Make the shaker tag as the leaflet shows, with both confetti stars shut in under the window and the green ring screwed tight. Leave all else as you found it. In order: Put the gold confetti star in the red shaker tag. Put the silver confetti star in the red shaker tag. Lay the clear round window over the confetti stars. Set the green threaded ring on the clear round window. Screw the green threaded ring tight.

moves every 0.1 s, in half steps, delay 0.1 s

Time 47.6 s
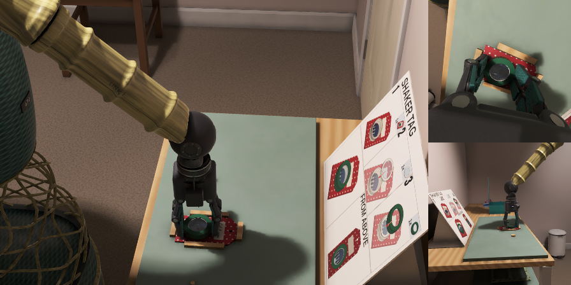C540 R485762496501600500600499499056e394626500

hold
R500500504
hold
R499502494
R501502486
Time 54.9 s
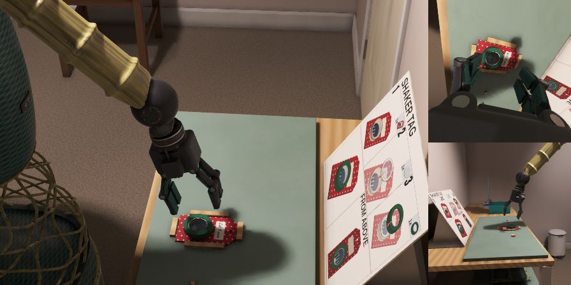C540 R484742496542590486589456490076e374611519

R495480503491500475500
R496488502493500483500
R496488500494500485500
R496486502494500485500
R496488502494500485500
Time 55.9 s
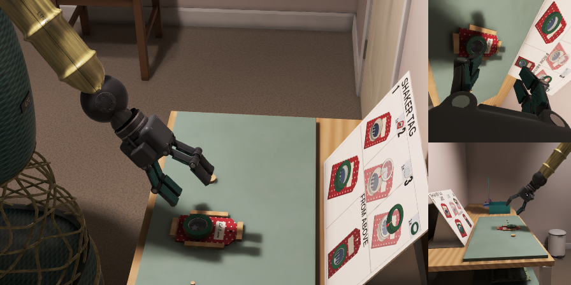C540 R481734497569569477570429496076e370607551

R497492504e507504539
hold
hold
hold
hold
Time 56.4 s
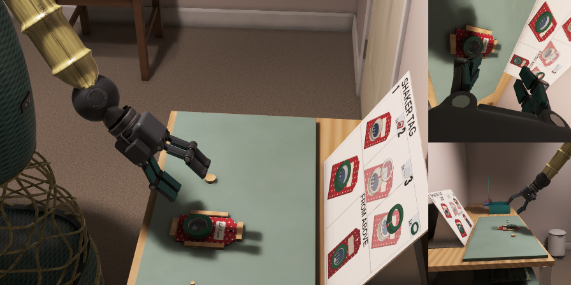C540 R481733498570567476568427497076e371607556

hold
hold
hold
hold
hold
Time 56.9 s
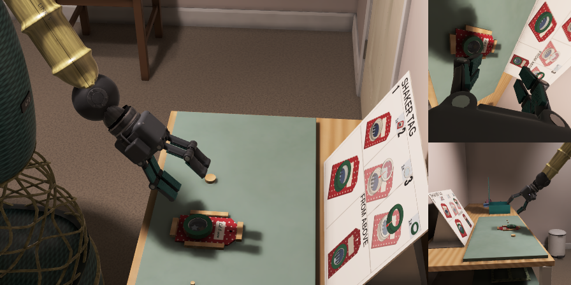C540 R481733497570567476568427497076e371607556

hold
hold
hold
hold
hold
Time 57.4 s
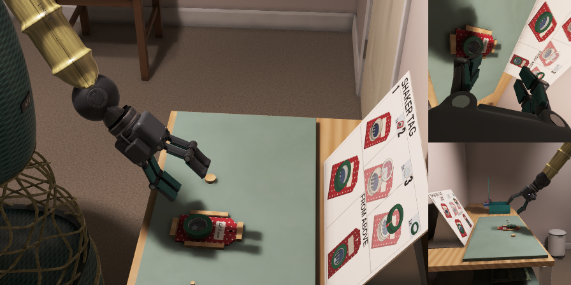C540 R481733497570567476568427497076e371607556

done
